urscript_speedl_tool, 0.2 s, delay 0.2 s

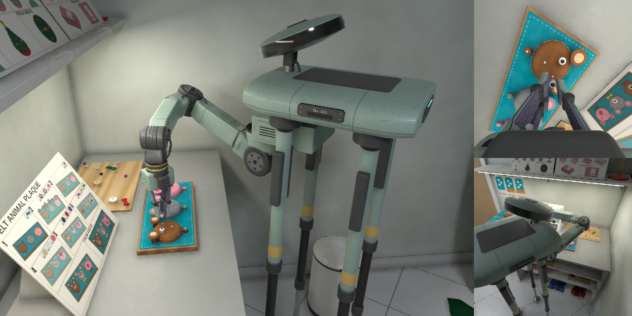R -232 660 1010, 0 100 0, -81 0 -59, 12. Base. Camera 752, 0 43 90, 100 -1 0

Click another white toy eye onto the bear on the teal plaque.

speedl(in_tool([-0.002, -0.005, 0.045, 0.00, 0.00, 0.00]), a=5)
rq_move(241)
set_base([0.000, 0.000, 0.00])
